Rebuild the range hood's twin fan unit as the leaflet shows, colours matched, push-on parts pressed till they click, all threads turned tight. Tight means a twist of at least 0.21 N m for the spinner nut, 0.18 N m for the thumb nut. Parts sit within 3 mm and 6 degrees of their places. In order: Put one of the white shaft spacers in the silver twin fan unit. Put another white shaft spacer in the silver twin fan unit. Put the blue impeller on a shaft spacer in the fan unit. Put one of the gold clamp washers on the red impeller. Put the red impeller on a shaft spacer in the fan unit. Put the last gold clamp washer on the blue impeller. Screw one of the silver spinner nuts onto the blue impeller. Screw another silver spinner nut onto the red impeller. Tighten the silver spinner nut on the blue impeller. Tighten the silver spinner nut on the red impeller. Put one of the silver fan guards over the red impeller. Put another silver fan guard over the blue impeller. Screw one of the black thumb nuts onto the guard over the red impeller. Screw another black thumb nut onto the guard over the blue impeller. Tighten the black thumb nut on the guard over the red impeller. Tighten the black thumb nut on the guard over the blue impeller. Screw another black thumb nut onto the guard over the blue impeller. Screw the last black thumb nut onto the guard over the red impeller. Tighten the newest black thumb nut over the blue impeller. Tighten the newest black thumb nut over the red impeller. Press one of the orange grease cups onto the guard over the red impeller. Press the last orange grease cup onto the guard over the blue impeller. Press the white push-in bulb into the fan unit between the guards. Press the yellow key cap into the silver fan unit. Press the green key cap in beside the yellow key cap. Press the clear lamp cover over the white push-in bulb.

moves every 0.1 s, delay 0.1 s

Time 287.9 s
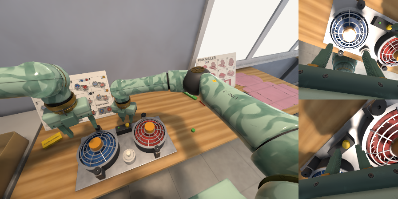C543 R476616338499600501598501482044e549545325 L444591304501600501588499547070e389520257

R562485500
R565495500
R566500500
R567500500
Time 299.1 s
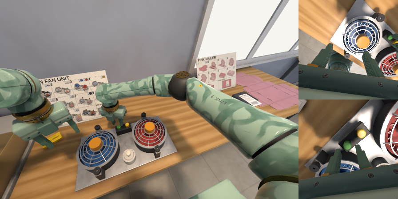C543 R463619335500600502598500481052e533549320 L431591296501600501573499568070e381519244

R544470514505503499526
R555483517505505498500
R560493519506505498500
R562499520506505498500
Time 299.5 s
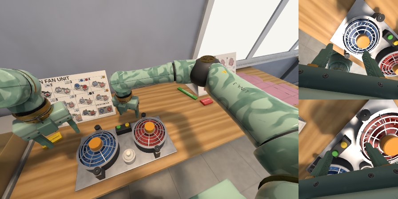C543 R484610342502599511597501475078e553541326 L431591296501600501573499568070e381519244

R563500520506505497500
R563500520506505497500
R563499520507505497500
R563499520507505497500
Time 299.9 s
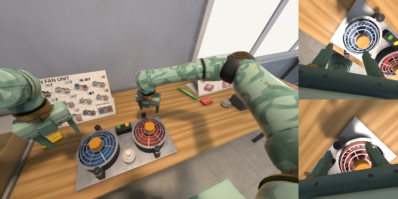C543 R507610349505598519595501469078e570539325 L431591296501600501573499568070e381519244

R563500520506505497500
R563500520506506497500
R563499520507506497500
R562499519507505496500
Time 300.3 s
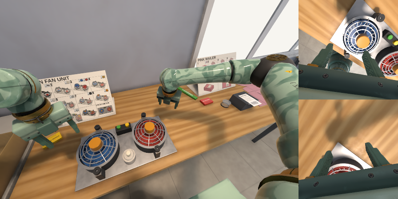C543 R537610359511595529592501461078e596540317 L431591296501600501573499568070e381519244

R563499519506505496500e537500478
R562499519506505497500
R561499520507505497500
R561499519507505496500
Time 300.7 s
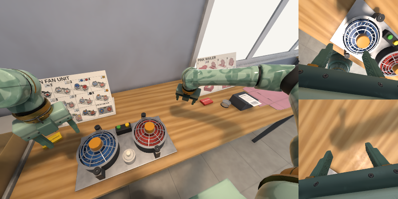C543 R564610367518591537589501454078e611541307 L431591296501600501573499568070e381519244

R562499519506505496500
R562498519506505496500
R563498519507506496500
R562498519507505496500
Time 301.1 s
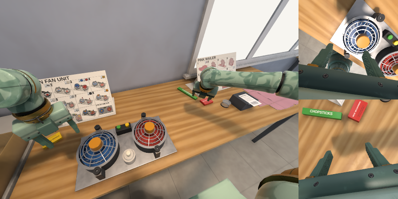C543 R587609374526587542586500448078e619543300 L431591296501600501573499568070e381519244

R562498519506505496500
R562499519506505496500e508498490
R562498520506505496500
R561497519507505496500
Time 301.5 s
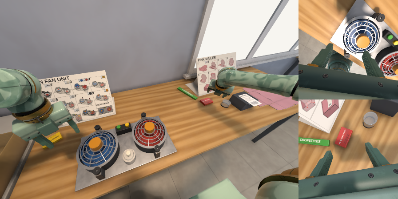C543 R614609382534582547582500442078e624543293 L431591296501600501573499568070e381519244

R561500519506505495500
R559508518506505496500
R553517517506504496500
R538528512504503497500
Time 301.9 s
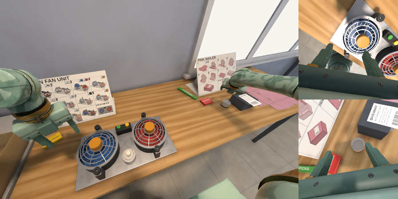C543 R643613390543575551576500436078e623546295 L431591296501600501573499568070e381519244

R521535507503502498500
R509529503
R502519501
R499509501
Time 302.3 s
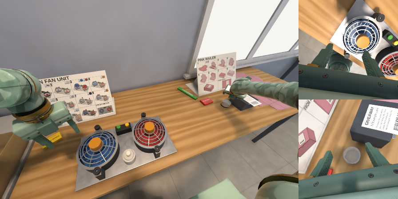C543 R649625392545573551575500434078e618551300 L431591296501600501573499568070e381519244

hold
R499500500
R499500499
hold
R500501499
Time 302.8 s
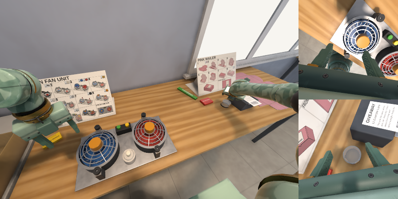C543 R649625392545573552575500434078e618551300 L431591296501600501573499568070e381519244

R500507499
R500514499
R501524499
R501530499
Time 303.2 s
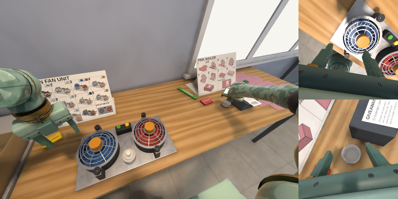C543 R649630392545573552575500434078e617553301 L431591296501600501573499568070e381519244

R500528499e484516511
R500523499
R500514499
R500509499
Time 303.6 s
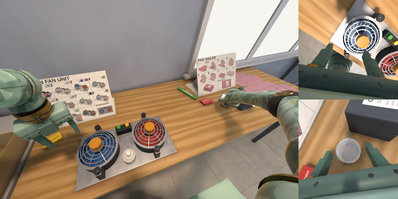C543 R649642392545573551575500434078e610560305 L431591296501600501573499568070e381519244

R500503500
hold
hold
R500499499500501500460
